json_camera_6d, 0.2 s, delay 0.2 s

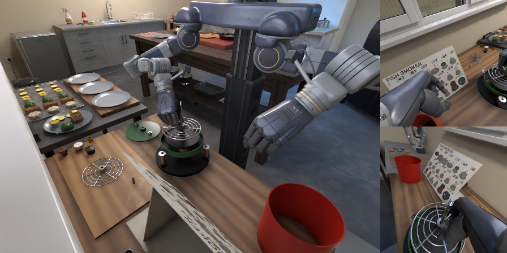R -36 -5 756, 39 78 49, -13 57 -81, 15, tips 16 26 125, 15 68 126, 7 44 68, -10 41 59, -22 40 54. L 155 37 483, -19 58 79, 86 -28 41, 9, tips 15 -30 124, 15 -64 126, 6 -44 74, -10 -40 66, -21 -39 60. Base. Camera 582, 0 -83 -56
{"right": {"position": [-0.036, -0.005, 0.756], "rotation": [0.913, -0.245, -0.326, -0.135, 0.574, -0.808], "gripper": 0.015, "thumb": [0.016, 0.026, 0.125], "index": [0.015, 0.068, 0.126], "middle": [0.007, 0.044, 0.068], "ring": [-0.010, 0.041, 0.059], "little": [-0.022, 0.040, 0.054]}, "left": {"position": [0.155, 0.037, 0.483], "rotation": [-0.467, -0.760, 0.451, 0.864, -0.285, 0.415], "gripper": 0.009, "thumb": [0.015, -0.030, 0.124], "index": [0.015, -0.064, 0.126], "middle": [0.006, -0.044, 0.074], "ring": [-0.010, -0.040, 0.066], "little": [-0.021, -0.039, 0.060]}, "base": [0.000, 0.000, 0.000]}

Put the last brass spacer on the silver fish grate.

{"right": {"position": [-0.037, -0.009, 0.754], "rotation": [0.913, -0.245, -0.326, -0.135, 0.574, -0.808], "gripper": 0.020, "thumb": [0.015, 0.022, 0.124], "index": [0.015, 0.071, 0.126], "middle": [0.007, 0.043, 0.073], "ring": [-0.010, 0.041, 0.064], "little": [-0.022, 0.040, 0.057]}, "left": {"position": [0.155, 0.037, 0.483], "rotation": [-0.467, -0.760, 0.451, 0.864, -0.285, 0.415], "gripper": 0.009, "thumb": [0.015, -0.030, 0.124], "index": [0.016, -0.064, 0.126], "middle": [0.006, -0.043, 0.073], "ring": [-0.010, -0.040, 0.066], "little": [-0.021, -0.039, 0.059]}, "base": [0.000, 0.000, 0.000]}
